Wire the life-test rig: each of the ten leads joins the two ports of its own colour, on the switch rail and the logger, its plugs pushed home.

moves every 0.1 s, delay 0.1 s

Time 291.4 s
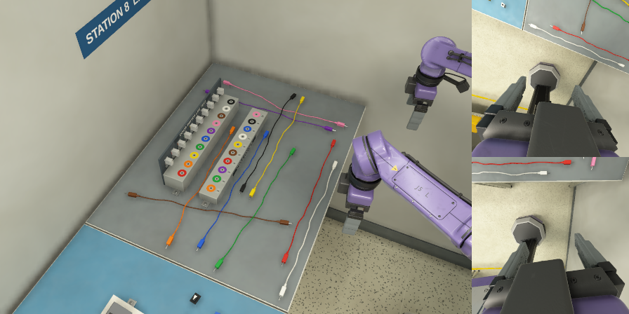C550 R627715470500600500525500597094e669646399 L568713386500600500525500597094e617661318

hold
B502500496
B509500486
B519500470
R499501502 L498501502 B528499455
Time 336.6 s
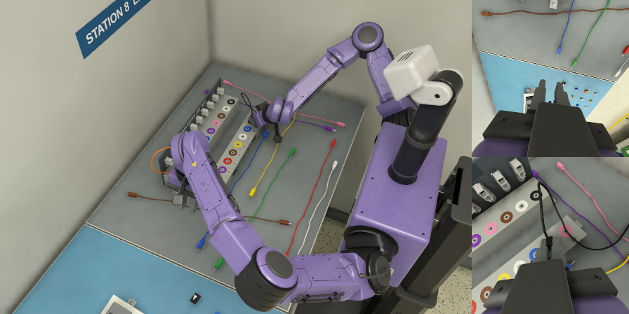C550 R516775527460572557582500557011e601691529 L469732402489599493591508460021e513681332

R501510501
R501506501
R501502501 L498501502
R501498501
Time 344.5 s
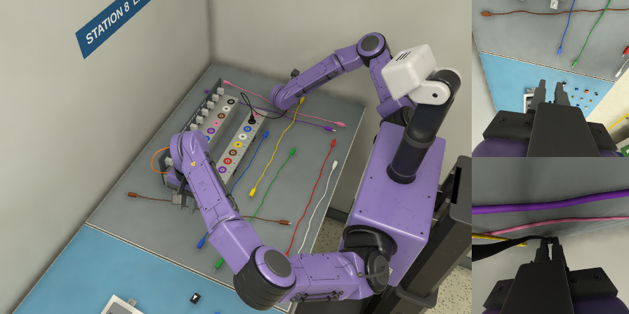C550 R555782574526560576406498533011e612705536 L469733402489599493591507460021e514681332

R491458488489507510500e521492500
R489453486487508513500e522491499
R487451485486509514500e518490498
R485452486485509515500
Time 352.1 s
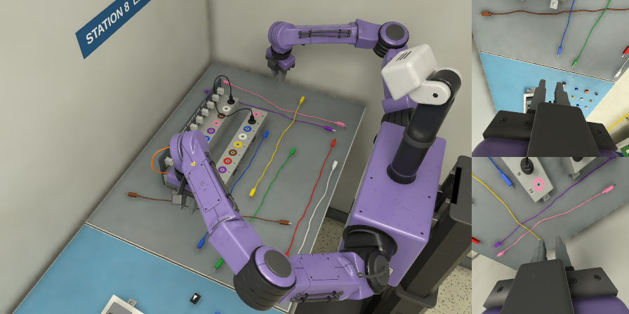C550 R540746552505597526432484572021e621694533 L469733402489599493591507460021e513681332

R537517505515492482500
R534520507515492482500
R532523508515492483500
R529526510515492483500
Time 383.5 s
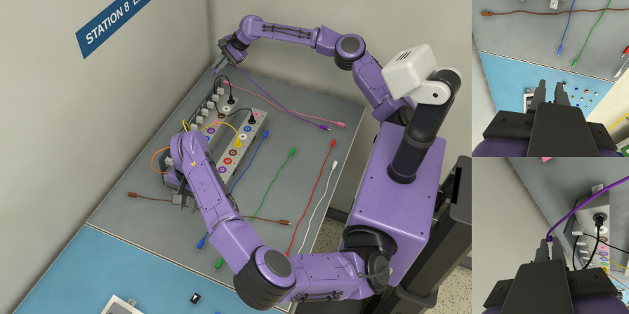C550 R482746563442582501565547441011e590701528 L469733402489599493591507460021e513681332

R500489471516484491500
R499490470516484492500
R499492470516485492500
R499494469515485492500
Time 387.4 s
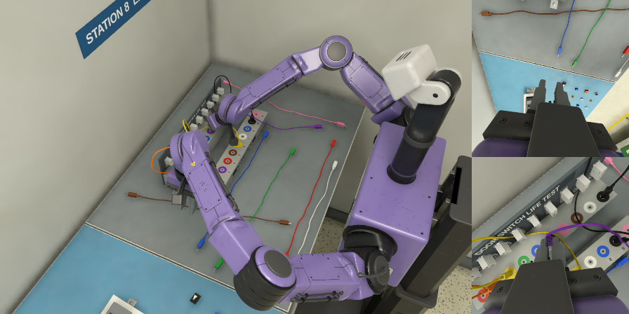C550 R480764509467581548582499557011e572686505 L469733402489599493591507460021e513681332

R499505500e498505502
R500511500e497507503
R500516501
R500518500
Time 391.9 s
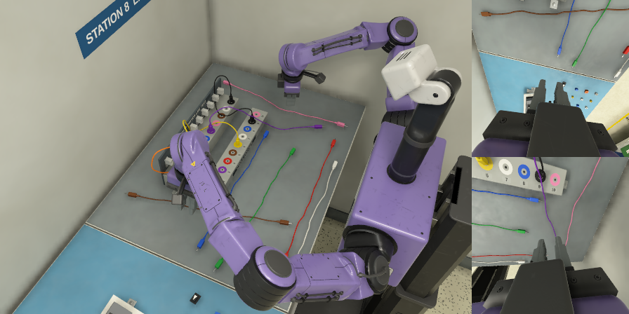C550 R549746520509598520505480598021e624687530 L469733402489599493591507460021e513681332

R543525512495499476500e501505503
R539528511494500476500e496506503
R536531511493501477500
R532533510493501478500
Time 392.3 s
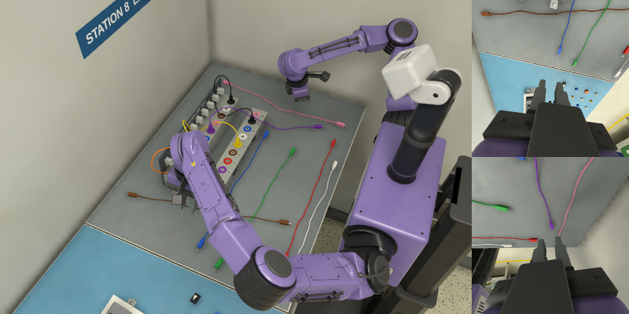C550 R563754524535593514499486599021e626689531 L469733402489599493591507460021e513681332

R527535509493502479500
R522535507493502480500
R517533505493502483500
R512526504495501488500e481511504
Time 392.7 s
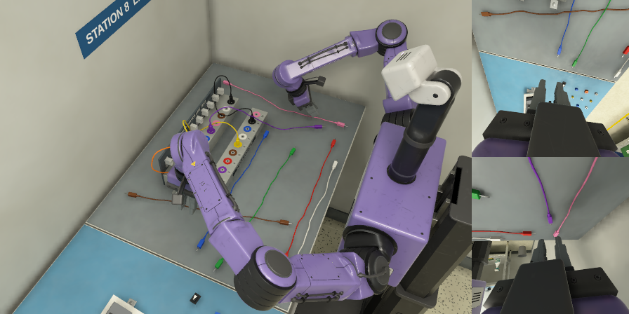C550 R572766527557582505498495600021e620691532 L469732402489599493591507460021e514682332

R508519502496501492500
R504511501
hold
hold
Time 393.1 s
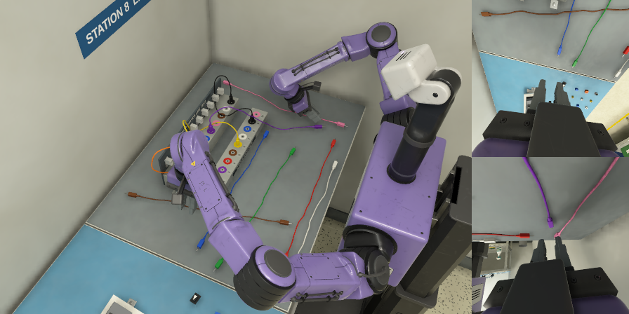C550 R575773528565576501499500600021e615694533 L469733402489599493591507460021e513681332

hold
R501504501
R502511502
R504520503500499499500
R504526503
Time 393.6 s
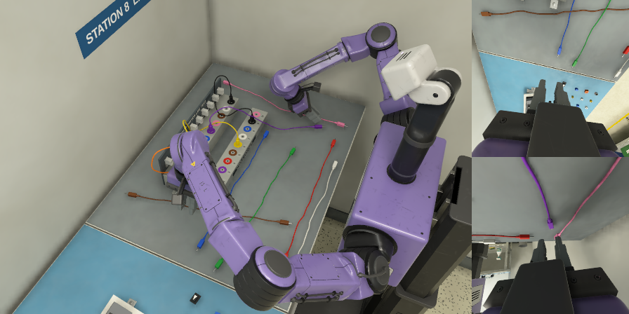C550 R575775528565576501499499600021e614696534 L469733402489599493591507460021e513681332

R505526503
R504523502
R503516502
R502510501e501509503
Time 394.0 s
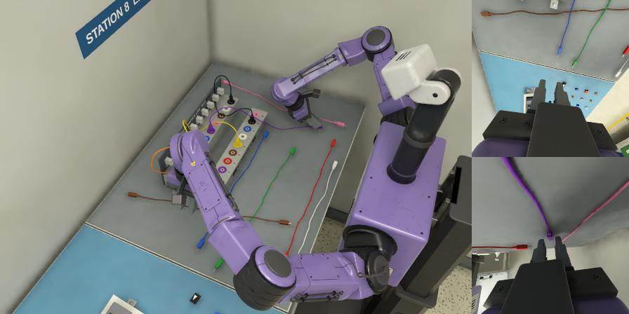C550 R577783529566575501498500600021e613699535 L469733402489599493591507460021e513681332

R501505500
hold
hold
R500501500500500500479
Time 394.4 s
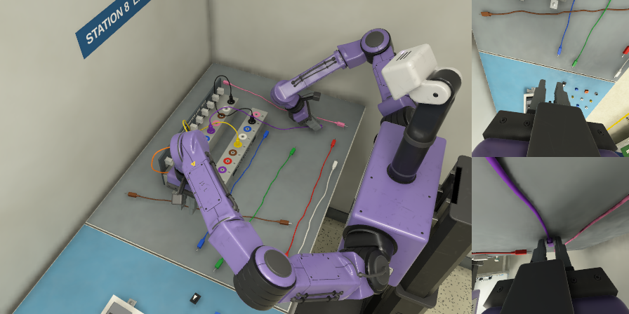C550 R577785529566575502498500600021e613701535 L469733402489599493591507460021e513681332

hold
hold
hold
hold
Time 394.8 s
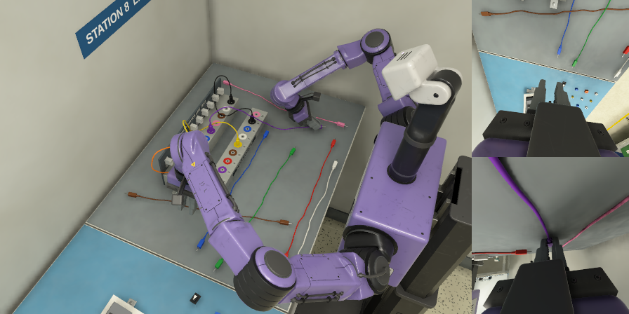C550 R577785529566575501498500600011e613701535 L469733402489599493591507460021e513681332

hold
R498495501500501501500
R496488500500502503500
R490475499500504506500
R486464496500507510500
R480453494501509514500e522485496
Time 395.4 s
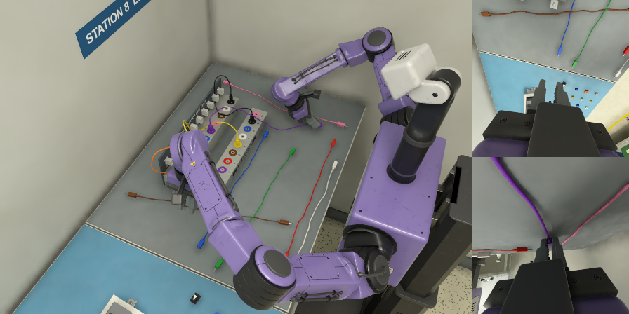C550 R576782529563577500500500600011e615700535 L469733402489599493591507460021e513681332

R475446492501511517500e525485495
R470444490501512519500e521486494
R467445487502513520500e516485493
R463447483503512520500e510484493
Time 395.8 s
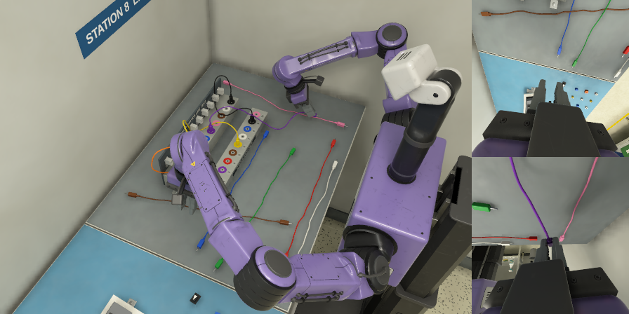C550 R566762526544589494514500599011e624693533 L469733402489599493591507460021e514682332

R460450479504511521500
R456453475504510522500
R453457472505508522500
R450462469506506523500
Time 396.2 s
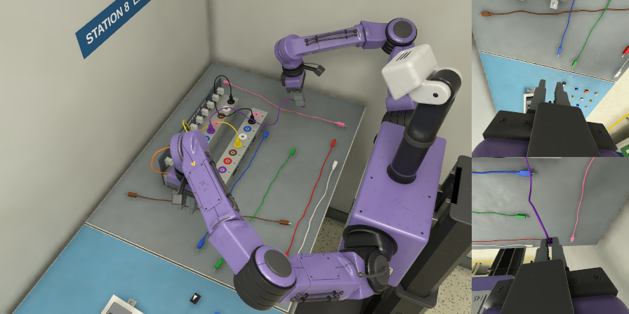C550 R554747520523597493526500597011e625688531 L469733402489599493591507460021e513681332

R448467465506504523500e485483490
R445473462506502523500e482485490
R444478460506500523500e478485489
R443485459507497523500e475486489
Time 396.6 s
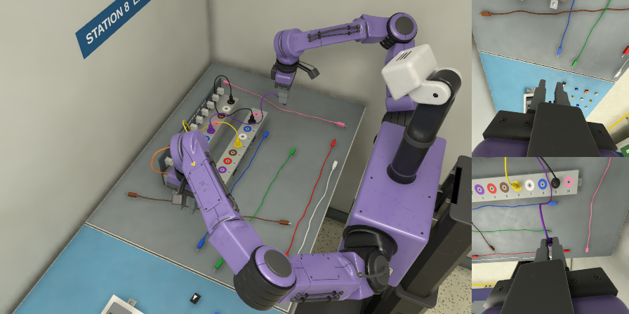C550 R537735509497600500531501595011e621682527 L469733402489599493591507460021e513681332

R443491458507495524500e474488489
R445499457506492523500e472492490
R446506458505491523500e472496491
R449513460505489522500e472500493
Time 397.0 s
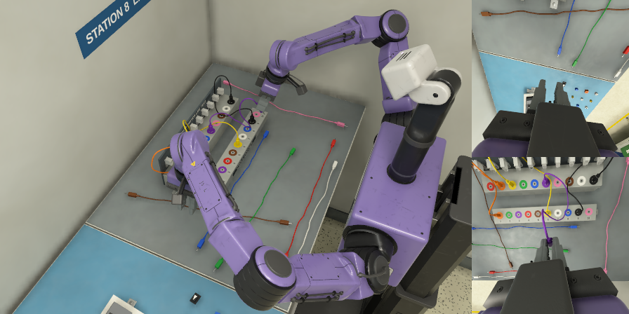C550 R518731494471595507527501596011e611677523 L469733402489599493591507460021e513681332

R452520462504488522500e472505495
R457528465503486521500e473509499
R462535469503485521500e474514502
R469543474502485520500e476520506
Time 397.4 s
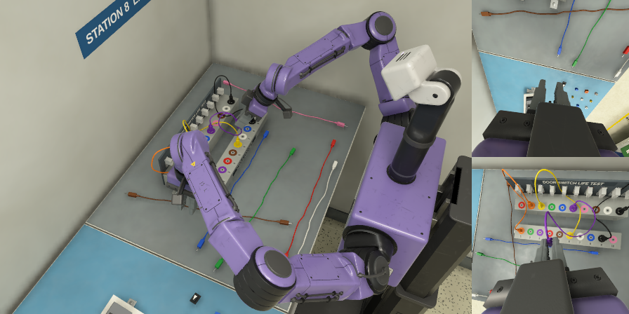C550 R501736481447585507514501599011e601677520 L469733402489599493591507460021e514682332

R475548478501485519500e478527509
R483551483500487516500e481532511
R489548488500490512500e483534512
R495539493500493508500e488529510
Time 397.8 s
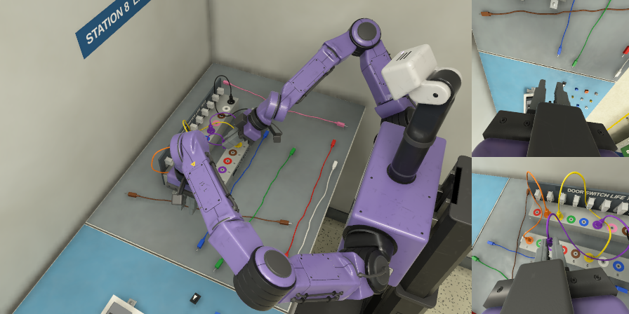C550 R491751473429571498497500600011e593685522 L469733402489599493591507460021e513681332

R498528496
R499516498500498502500
R500507499
hold
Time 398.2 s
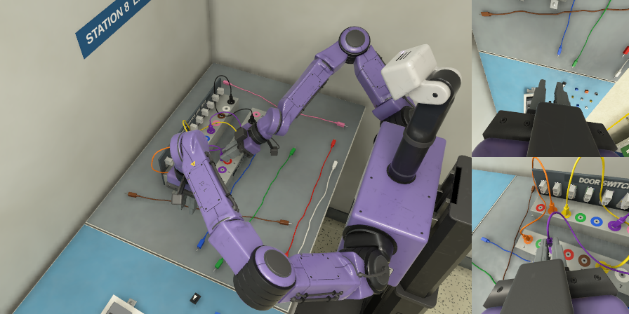C550 R489762471425566493491500600011e590693525 L469733402489599493591507460021e513681332

hold
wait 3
R500505501
R501511501
R501518501
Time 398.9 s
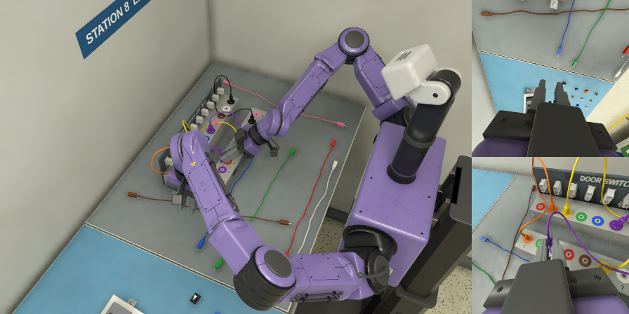C550 R489763471425565493491500600011e589693525 L469733402489599493591507460021e513681332

R500522501
R500521501
R500519500
R501517499
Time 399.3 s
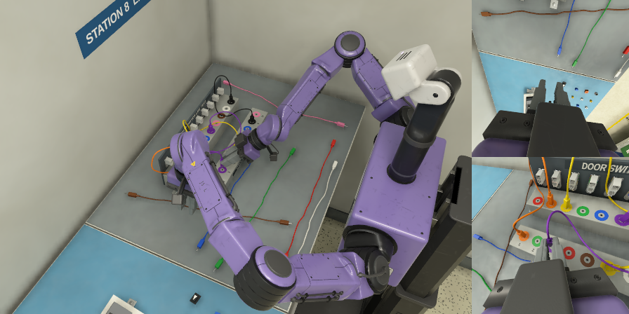C550 R489770471425565493491500600011e587698526 L469733402489599493591507460021e513681332

R501517499
R501519500
R500518501
R500518501
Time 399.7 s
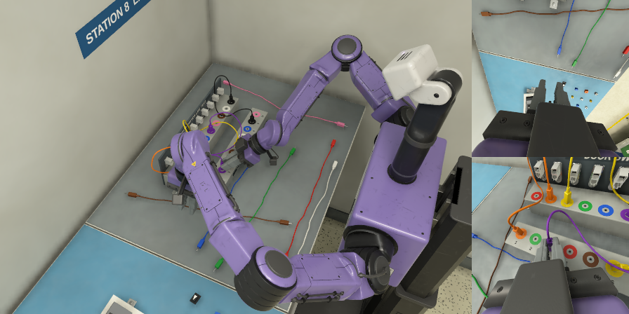C550 R490774471423564493491500600011e586702527 L469732402489599493591508460021e513681332

hold
R501510501
R501506501
R501502501
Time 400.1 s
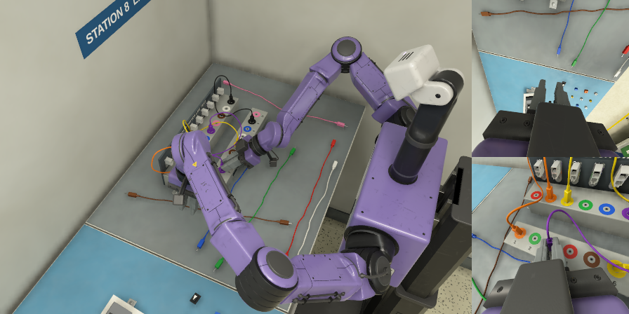C550 R489774471423563493491500600011e586703527 L469732402489599493591508460021e513681332

R501498500
hold
hold
R501498500
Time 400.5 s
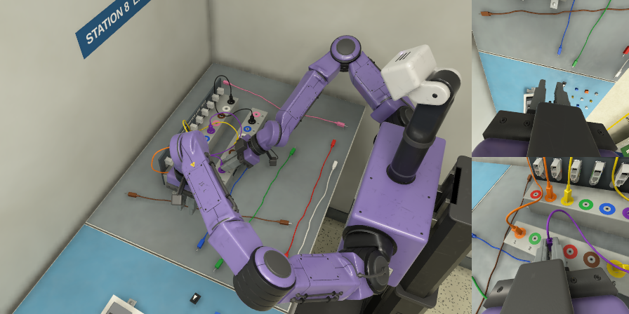C550 R489774471424565493491500600011e586701526 L469733402489599493591507460021e514682332

hold
hold
R501498501500500500510
hold
hold
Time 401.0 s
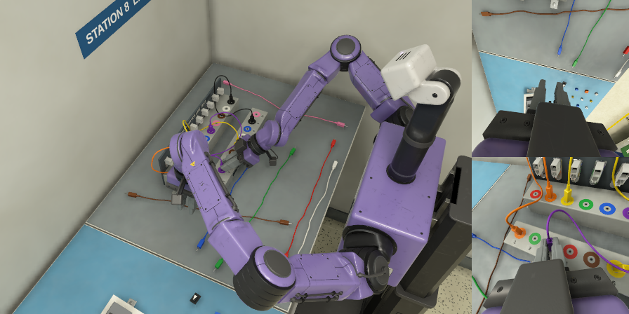C550 R489774471425565493491500600021e586701526 L469733402489599493591507460021e513681332

hold
hold
hold
R501495499 L504501499498501501500
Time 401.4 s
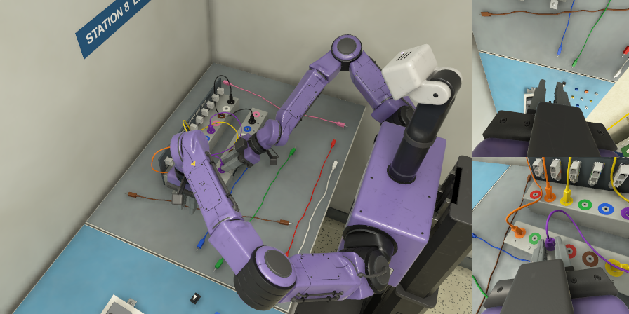C550 R490774471425565493491500600021e586700526 L469733402489599493591507460021e513681332

R502488500 L509503498495501502500
R503476500501499498500 L517508496491502504500
R505465502502499497500 L524514495487502506500
R506455503504498494500 L530522493483503508500
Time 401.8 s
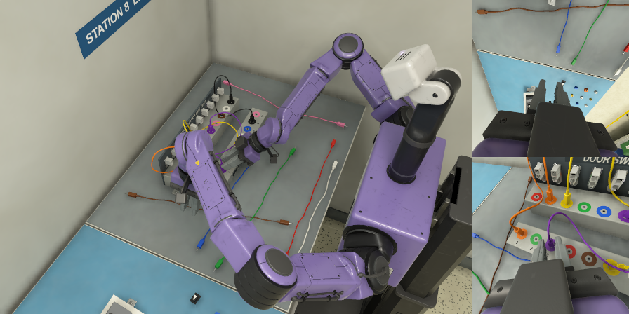C550 R490771471425566493491500600021e588698526 L471734401487598488591507459021e514680332

R508449505506497491500e519456486 L532529492480503509500e504488517
R510446507508495488500e520459485 L531535491479503509500e501489525
R512445509509494486500e520468488 L528538492478503509500e499491533
R516447514510493484500e520477493 L524541492478503509500e498492540
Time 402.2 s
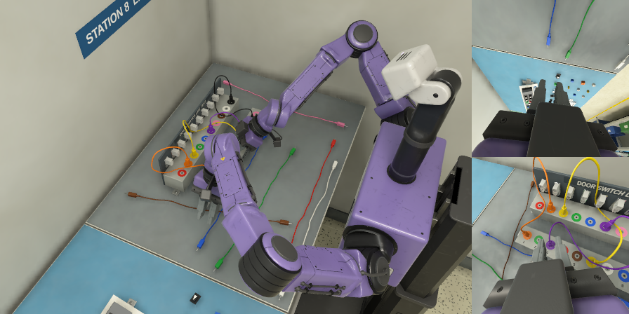C550 R493752473433574495486494599021e595681521 L483744398475590465588506454021e516675340

R520451519510493484500e519485497 L521543492478503510500e497495548
R525460526510493483500e519491501 L518544491478503510500e496500553
R529469532510493483500e520496503 L514544491479503509500e496506557
R530481536510493484500 L510542491480503508500e496512555
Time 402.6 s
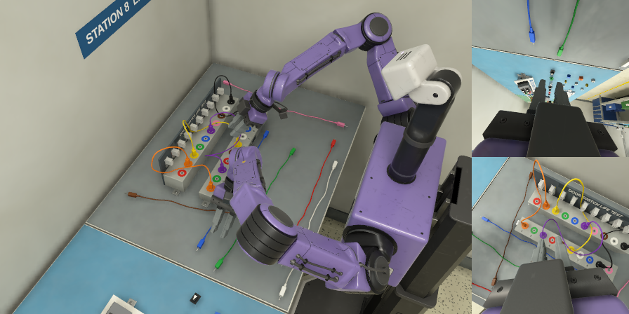C550 R499737479446584499478486597021e601678520 L489757396465577446586504450021e515674352

R529490536509494486500 L505538492483503507500e496516549
R523498529507496489500 L502530493488502506500
R516500521505498492500 L500520495493502504500
R508501511 L500511497497501502500
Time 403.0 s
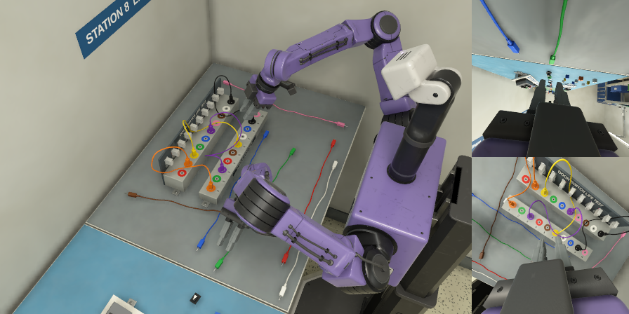C550 R509732491461592505467481593021e608678523 L492772393456559432584501446021e513680372

hold
R501501501
hold
hold
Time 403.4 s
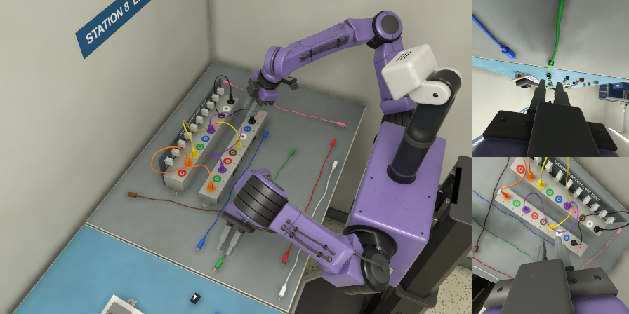C550 R511732493463593507466480592021e608678523 L492773392455557431584500445021e513680373

hold
hold
L498504498
L496510497
L494519495
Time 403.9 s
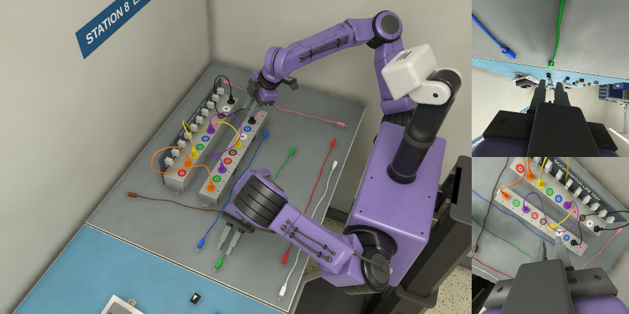C550 R511732493463593507467480592021e608678523 L491774392455558432584500445021e513680373

L492524493500500499500e489519501
L492525493e489518500
L493521493e490517499
L495515495e494512501
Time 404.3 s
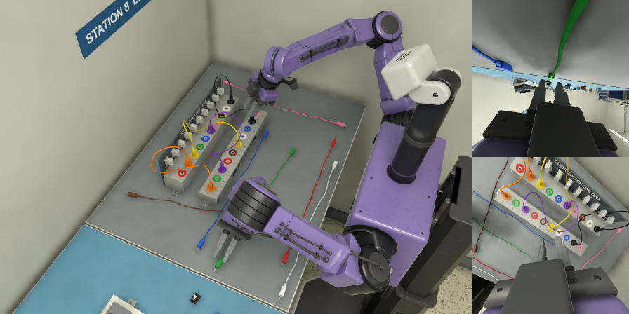C550 R511732493463593507467480592021e608678523 L489782390456558431584500446021e510686373

L497509497e496508499
hold
hold
L500502499500500500500
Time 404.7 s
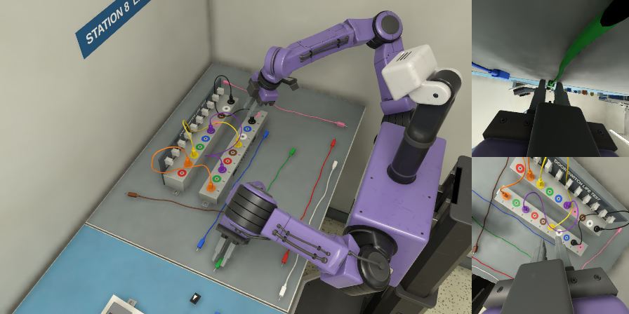C550 R511732493463593507467480592021e608678523 L488785389456558431584500445021e508689373

L500502500500500500479
hold
hold
hold
hold
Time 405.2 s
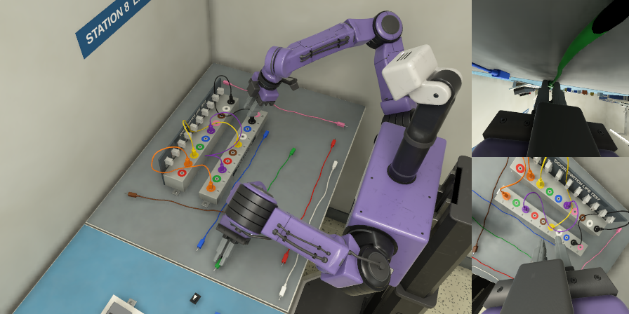C550 R511732493463593507467480592021e608678523 L488785389455557431584500445011e508689373

hold
L500497501501499499500
L501491503503498499500
L502480507507496500500
L503470511511494500500e507478480
L505462515515492501500e509475473
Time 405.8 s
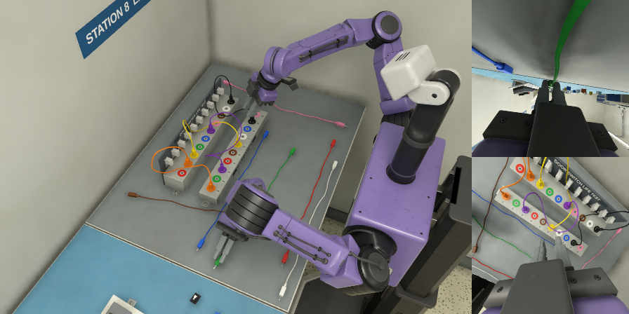C550 R510733493464593507466480592021e608678523 L488781391457561433585502448011e509686372

L504459518518490500500e510475470
L503459521519489500500e511477471
L502459524520488500500e512480473
L502461526520488500500e511484476
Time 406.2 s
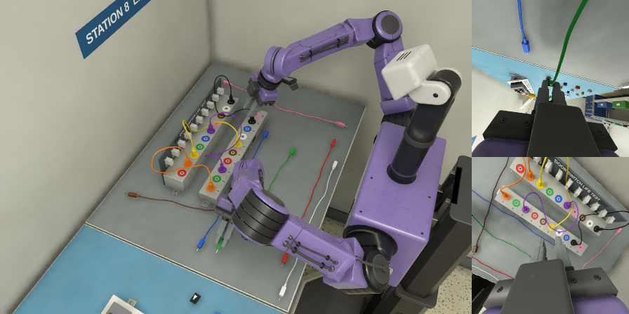C550 R511732493463593507466480592021e608678523 L489767397464574443591512459011e512678362

L502463528521488501500e510487479
L501466529521488500500
L500468531521488500500
L499471532521488500500
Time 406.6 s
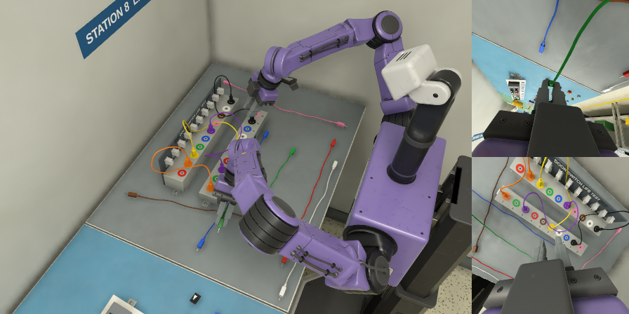C550 R511732493463593507467480592021e608678523 L490754407471586458595521477011e516673355

L499473534521489501500
L499476536521489501500
L499479537521489500500e499501497
L498483538521488500500e497503499
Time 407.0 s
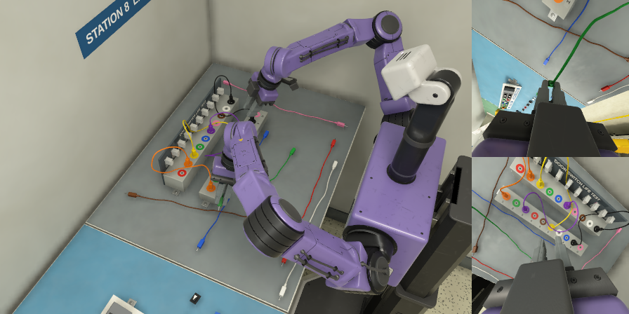C550 R511732493463593507467480592021e608678523 L490745418475594477597525496011e518671352

L496487538521488500500
L496491538521488500500
L496493539521489501500
L496497539521489501500
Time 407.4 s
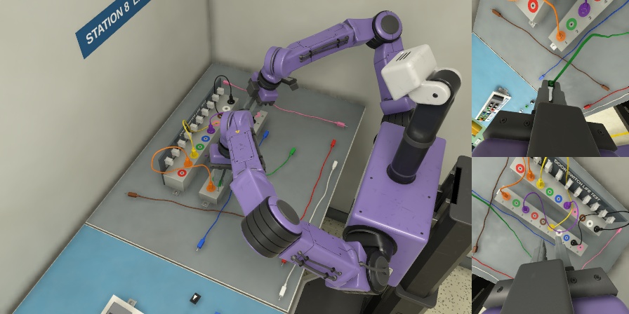C550 R511732493463593507467480592021e608678523 L488741432477597497596523516011e517671352

L496502539521489501500e494507504
L496507538521488500500e492509504
L496512537522488500500
L496517534522488501500
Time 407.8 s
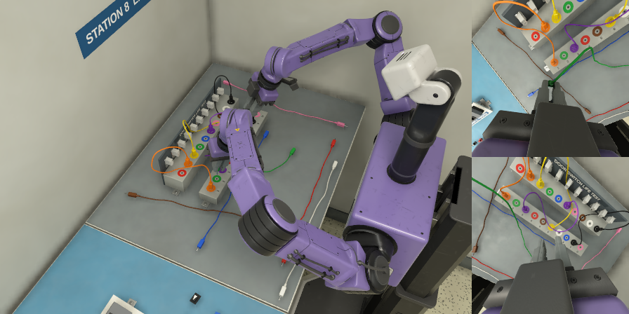C550 R511732493463593507467480592021e608678523 L487742447475595520592517537011e515674354

L497523531521489501500
L497529527520489501500
L497535523519490501500e493509507
L498538518517491500500
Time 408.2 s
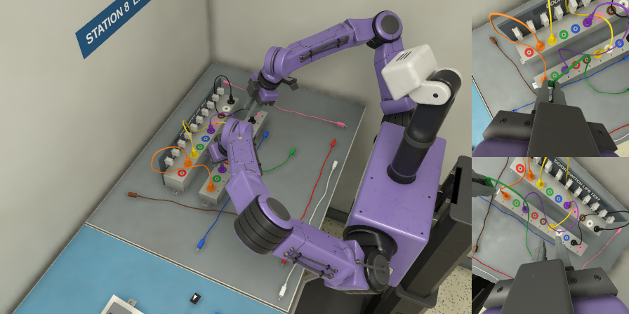C550 R511732493463593507467480592021e608678523 L486749456471589536586508550011e514676356

L499539513513493500500
L500533508509496500500
L501525504
L501514501
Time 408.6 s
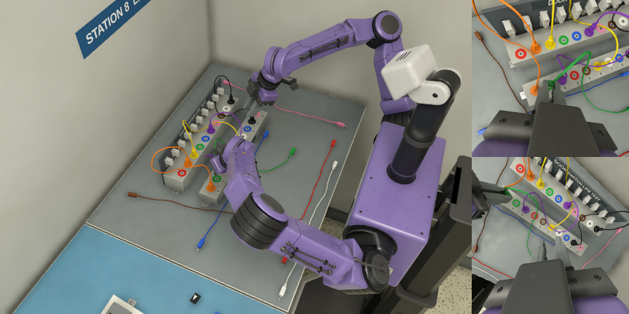C550 R511732493463593507467480592021e608678523 L485761460467582547582500557011e512678360

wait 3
L500500500
hold
hold
L501505500
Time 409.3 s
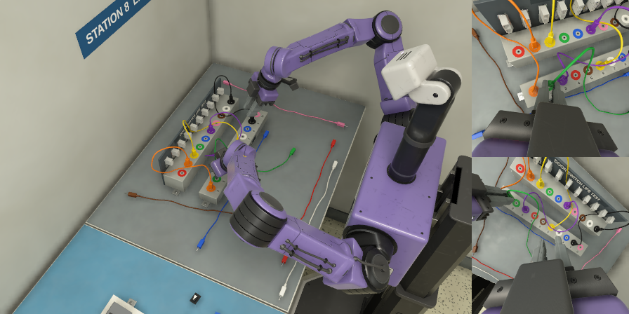C550 R511732493463593507467480592021e608678523 L485764460467582547582500557011e512679361

L501511500500499500500
L501518500e497506506
L500520500e496508507
L500520499e495509506
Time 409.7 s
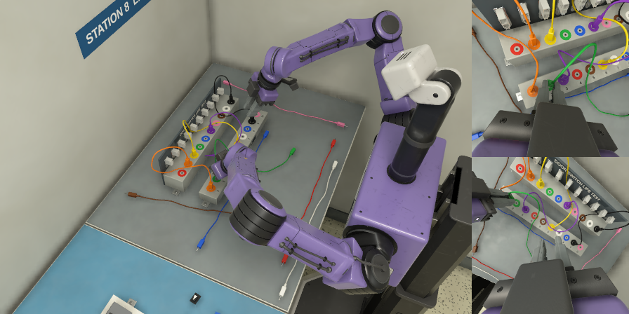C550 R511732493463593507467480592021e608678523 L485768461467582547581500558011e511679363

L500518499
L500517500
L501517500
L500518500
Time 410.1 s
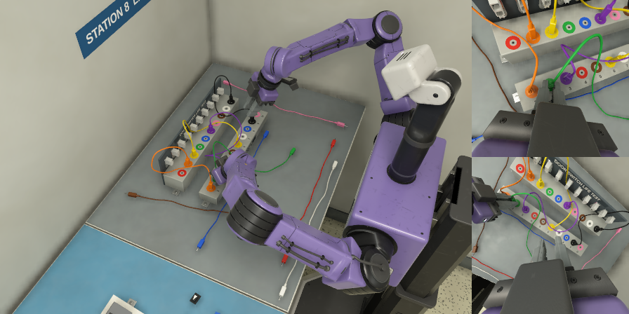C550 R511732493463593507467480592021e608678523 L485774460467582547581500558011e510682365

L500518500500500500500
L500517500
L500514500
L500510499
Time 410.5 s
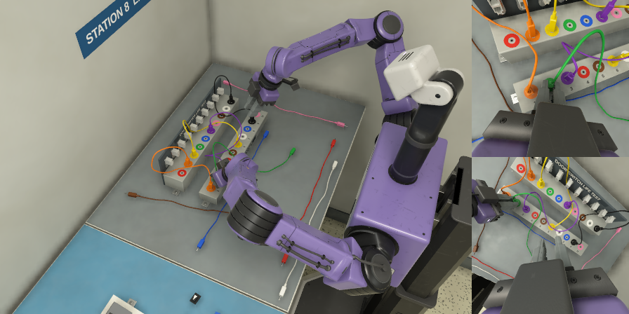C550 R511732493463593507467480592021e608678523 L485775460465580549581500558011e509683366

L500506499
L500502499
L500498500
hold
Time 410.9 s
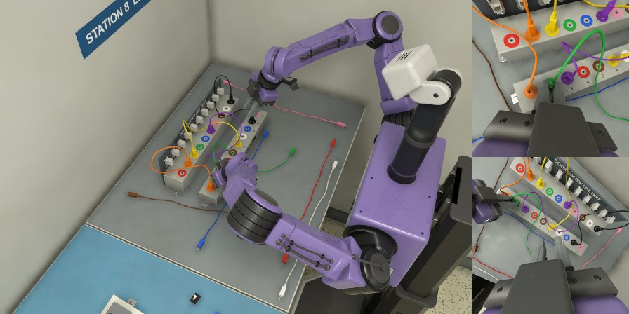C550 R511733493463593507467480592021e608678523 L485775460466581548581500558011e510683365

hold
hold
L500498499500500500510
hold
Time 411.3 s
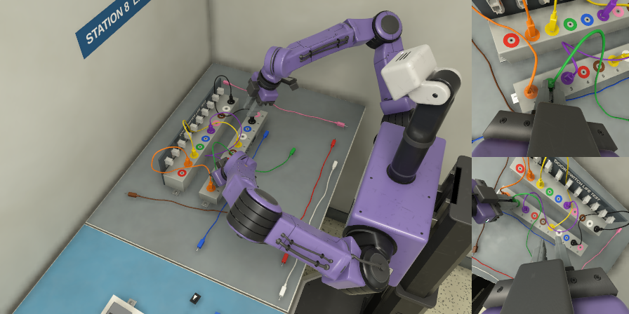C550 R511732493463593507467480592021e608678523 L485775461467582547581500558013e510683366

hold
hold
L500500500
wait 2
R503500500501499499500 L501494500
